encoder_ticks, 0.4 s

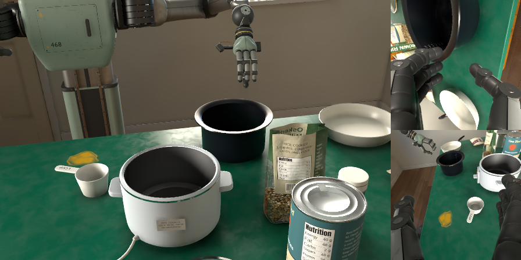R joints 81 49 -50 88 -70 46 152, 567 -110 361, -4 94 -34, 100 2 -8, 126, tips 0 -75 145, 23 74 147, 0 74 147, -23 74 147. L joints 103 131 -84 124 -67 12 79, 341 565 165, 66 -10 -74, -73 12 -67, 40, tips 0 30 144, 23 -28 146, 0 -28 146, -23 -28 146. Torso joints 738. Camera 1586 241 679, -87 10 -48, 14 99 -4
2975,2606,1482,3049,1246,2566,3776,126,0,-75,145,23,74,147,0,74,147,-23,74,147,3221,3533,1092,3464,1289,2180,2948,40,0,30,144,23,-28,146,0,-28,146,-23,-28,146,738

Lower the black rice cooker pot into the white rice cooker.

2974,2607,1482,3049,1246,2567,3776,126,0,-75,145,23,74,147,0,74,147,-23,74,147,3223,3542,1099,3495,1287,2176,2970,40,0,30,145,23,-29,147,0,-29,147,-23,-29,147,738
